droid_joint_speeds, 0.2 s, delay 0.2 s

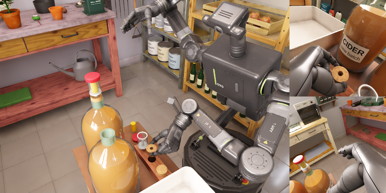R joints 43 120 36 128 96 -77 123, 439 -285 481, 68 41 -60, 56 -83 7, 96, tips 15 -12 123, 21 106 124, 4 106 125, -13 107 122, -28 104 102. L joints 90 17 -85 117 11 -105 153, 582 -21 101, 60 -48 -64, -63 -78 0, 23, tips 16 -20 124, 15 -72 125, 6 -44 67, -10 -40 59, -21 -40 54. Torso joints 71. Camera 957 443 800, -48 -64 -59, -78 62 -4

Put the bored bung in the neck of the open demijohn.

[-0.02, -0.01, -0.02, 0.03, -0.02, 0.01, 0.02, 0.00, 0.000, 0.000, 0.000, 0.000, 0.000, 0.000, 0.000, 0.000, 0.000, 0.000, 0.000, 0.000, 0.000, 0.000, 0.000, 0.33, 0.12, 0.41, -0.16, 0.52, 0.33, -0.52, 0.92, 0.000, 0.000, 0.000, 0.000, 0.000, 0.000, 0.000, 0.000, 0.000, 0.000, 0.000, 0.000, 0.000, 0.000, 0.000, 0.007]
